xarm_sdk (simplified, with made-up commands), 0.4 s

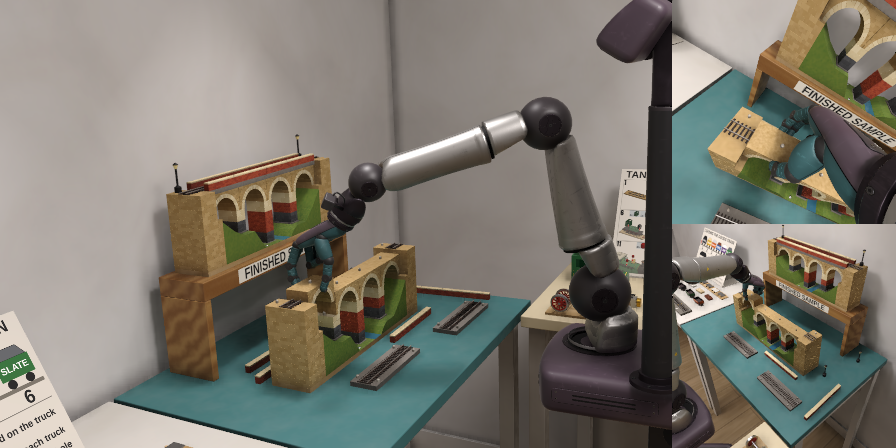R 580 232 186, 1 20 -98, 100 -3 0, 45, tips 15 16 124, 23 76 125, 6 76 125, -10 42 56, -22 42 51. Camera -161 1477 643, 46 -86 -23, -88 -46 -6
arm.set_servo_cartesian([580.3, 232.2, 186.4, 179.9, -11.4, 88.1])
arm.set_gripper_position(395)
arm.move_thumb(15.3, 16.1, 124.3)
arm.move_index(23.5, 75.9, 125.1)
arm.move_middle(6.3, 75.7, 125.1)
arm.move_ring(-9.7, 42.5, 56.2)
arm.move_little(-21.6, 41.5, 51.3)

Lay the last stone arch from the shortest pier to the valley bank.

arm.set_servo_cartesian([579.9, 231.6, 174.4, 179.9, -11.4, 88.1])
arm.set_gripper_position(264)
arm.move_thumb(16.2, 37.1, 120.3)
arm.move_index(22.5, 65.3, 123.2)
arm.move_middle(6.0, 65.1, 122.2)
arm.move_ring(-9.8, 42.7, 56.0)
arm.move_little(-21.3, 41.5, 51.2)
